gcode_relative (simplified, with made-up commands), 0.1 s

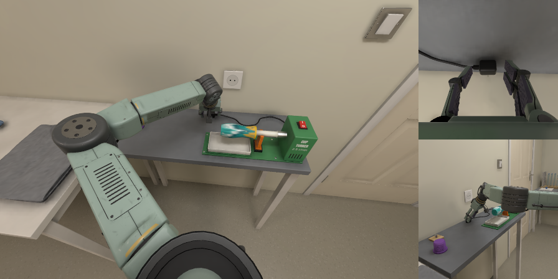R 864 -105 45, 56 -11 -82, 19 98 1, 65. Base. Head -8 46. Camera 236 -11 522, 69 -10 -72, -14 -99 0

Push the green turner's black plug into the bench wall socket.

G91 G1 X2.6 Y-0.5 Z-2.6
